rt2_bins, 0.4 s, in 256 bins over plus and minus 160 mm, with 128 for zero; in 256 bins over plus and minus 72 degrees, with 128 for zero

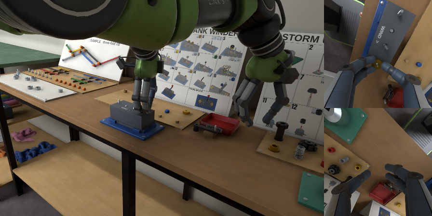R 450 -335 109, 1 0 -100, -68 73 0, 31, tips 0 -25 145, 12 23 146, -12 23 146. L 404 -56 75, 0 1 -100, 96 27 0, 11, tips 0 15 143, 12 -14 146, -12 -12 145. Base. Camera -50 -405 302, 78 51 -37, 56 -82 5

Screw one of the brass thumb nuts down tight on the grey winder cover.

0 128 128 128 128 128 128 192 128 128 128 128 128 128 128 128 128 129 127 128 127 128 101 255 128 128 128 128 128 128 128 128 128 128 128 128
